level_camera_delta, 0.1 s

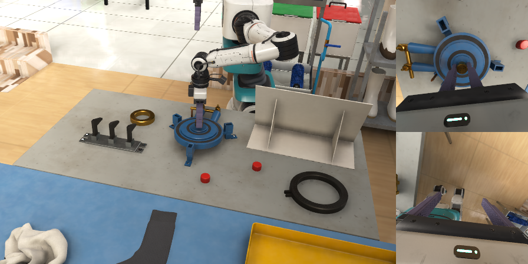R 18 631 1948, 0 100 0, 4 0 100, 128. L 31 826 1313, 1 100 0, -1 0 -100, 31. Base. Camera 1722, 2 55 83, 100 -3 0

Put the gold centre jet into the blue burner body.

R500500500 L500500500500500500513 B500500500
